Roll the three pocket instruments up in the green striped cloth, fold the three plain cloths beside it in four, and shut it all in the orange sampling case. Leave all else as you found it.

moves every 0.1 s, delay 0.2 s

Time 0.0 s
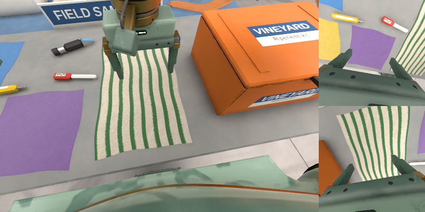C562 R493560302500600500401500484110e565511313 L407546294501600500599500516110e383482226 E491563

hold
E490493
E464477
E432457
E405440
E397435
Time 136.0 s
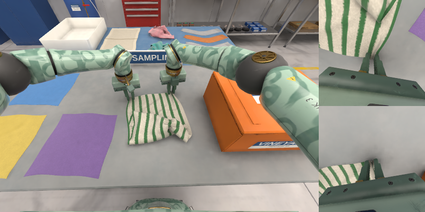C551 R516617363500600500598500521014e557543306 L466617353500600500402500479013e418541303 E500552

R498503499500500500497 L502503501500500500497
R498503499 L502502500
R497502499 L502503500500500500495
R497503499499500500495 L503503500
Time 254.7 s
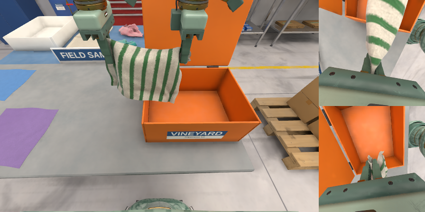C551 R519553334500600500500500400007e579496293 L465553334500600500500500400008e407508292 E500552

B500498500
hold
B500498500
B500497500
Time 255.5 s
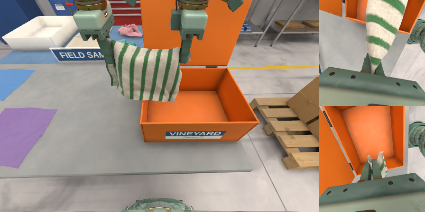C551 R519553334500600500500500400007e579496293 L465553334500600500500500400008e407508292 E500552

B500496500
B500496500
B500495500
B500495500
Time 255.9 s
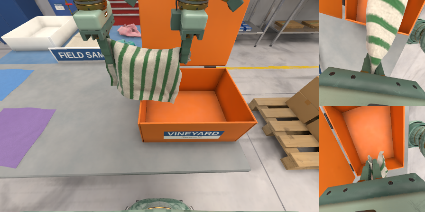C551 R519553334500600500500500400007e579496293 L465553334500600500500500400008e407508292 E500552

B500495500
B500495500
B500494500
B500494500
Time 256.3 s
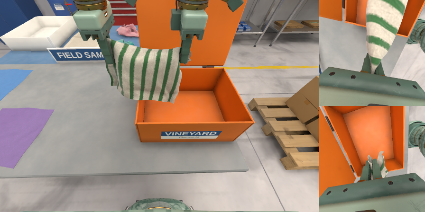C551 R519553334500600500500500400007e579496293 L465553334500600500500500400008e407508292 E500552

B500494500
B500495500
B500495500
B500494500
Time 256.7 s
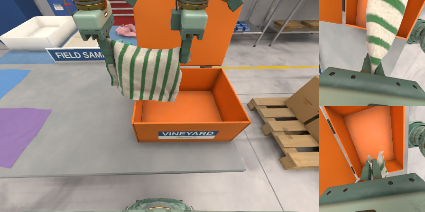C551 R519553334500600500500500400007e579496293 L465553334500600500500500400008e407508292 E500552

B500494500
B500495500
B500495499
B500495500
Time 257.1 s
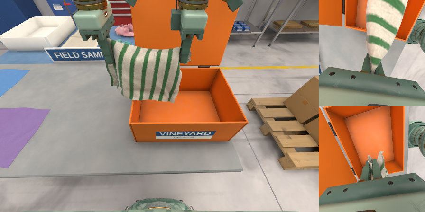C551 R519553334500600500500500400007e579496293 L465553334500600500500500400008e407508292 E500552

B500495500
B500495500
B500495500
B500496500
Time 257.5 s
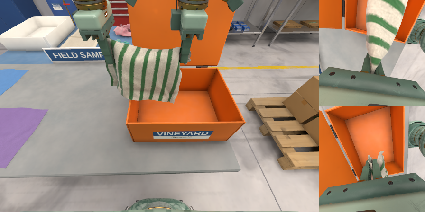C551 R519553334500600500500500400007e579496293 L465553334500600500500500400008e407508292 E500552

B500496500
B500496500
B500497500
B500497500
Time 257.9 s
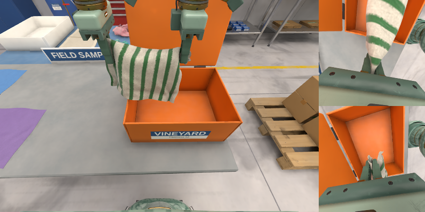C551 R519553334500600500500500400007e579496293 L465553334500600500500500400008e407508292 E500552

B500497500
hold
B500498500
hold
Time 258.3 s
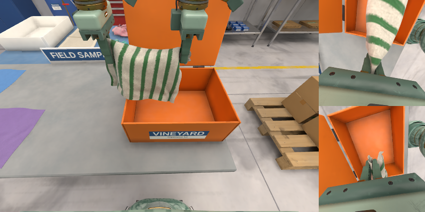C551 R519553334500600500500500400007e579496293 L465553334500600500500500400008e407508292 E500552

hold
B500499500
hold
hold
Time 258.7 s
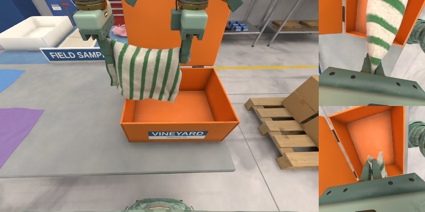C551 R519553334500600500500500400007e579496293 L465553334500600500500500400008e406508292 E500552

hold
hold
B500499500
B500498500
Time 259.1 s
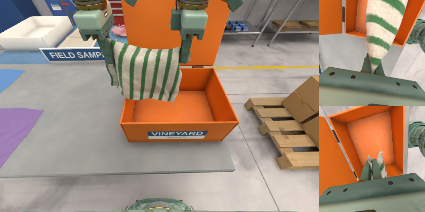C551 R519553334500600500500500400007e579496293 L465553334500600500500500400008e407508292 E500552

B500497500
hold
B500497500
B500497500
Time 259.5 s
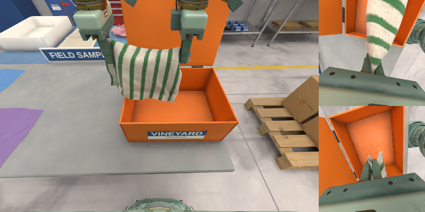C551 R519553334500600500500500400007e579496293 L465553334500600500500500400008e407508292 E500552

B500496500
B500496499
B500496500
B500496500
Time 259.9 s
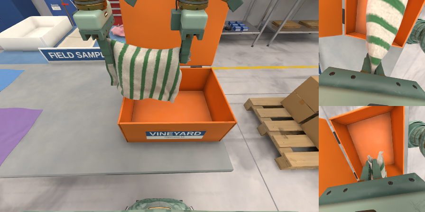C551 R519553334500600500500500400007e579496293 L465553334500600500500500400008e407508292 E500552

B500496500
B500495500
B500495500
B500495500
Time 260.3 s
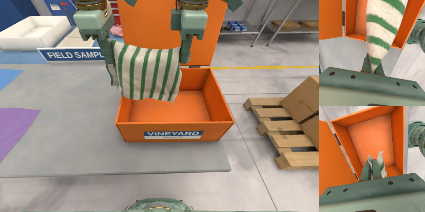C551 R519553334500600500500500400007e580496293 L465553334500600500500500400008e407508292 E500552

B500495500
B500494500
B500494500
B500494500
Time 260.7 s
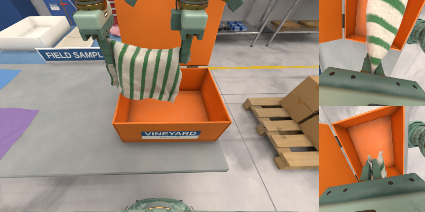C551 R519553334500600500500500400007e580496293 L465553334500600500500500400008e407508292 E500552

B500495500
B500495500
B500494500
B500494500
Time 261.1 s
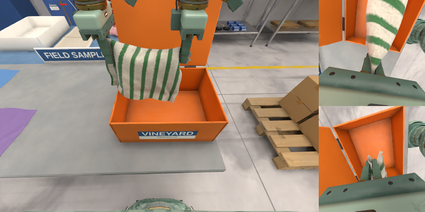C551 R519553334500600500500500400007e579496293 L465553334500600500500500400008e407508292 E500552

B500495500
B500495500
B500495500
B500495500
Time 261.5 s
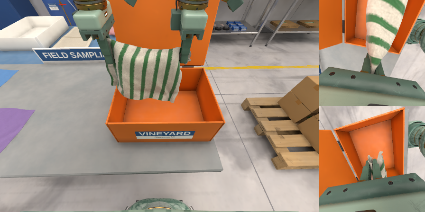C551 R519553334500600500500500400007e579496293 L465553334500600500500500400008e406508292 E500552

B500495500
B500495500
B500496500
B500496500
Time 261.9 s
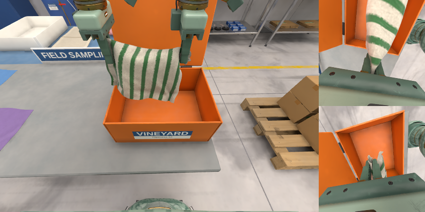C551 R519553334500600500500500400007e579496293 L465553334500600500500500400008e407508292 E500552

B500496500
B500496500
hold
B500498500
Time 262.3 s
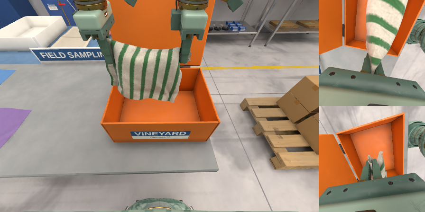C551 R519553334500600500500500400007e579496293 L465553334500600500500500400008e407508292 E500552

B500498500
B500497500
hold
hold
